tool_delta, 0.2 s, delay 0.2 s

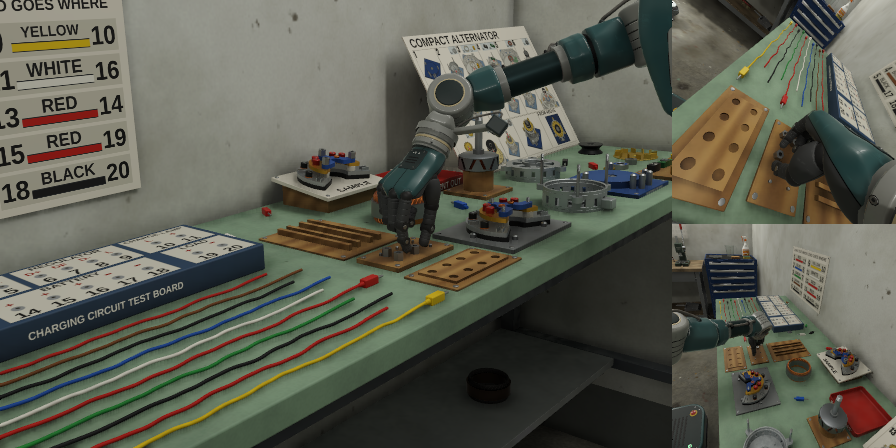R 106 348 1155, 1 100 -1, -73 0 -68, 12, tips 15 28 124, 15 65 125, 6 44 74, -10 40 66, -22 39 59. Base. Camera 368, -1 27 96, 100 4 0

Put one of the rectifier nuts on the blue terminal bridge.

R500501503500500500493t500506500i500496500m500500500r500500500l500500500 B500500500
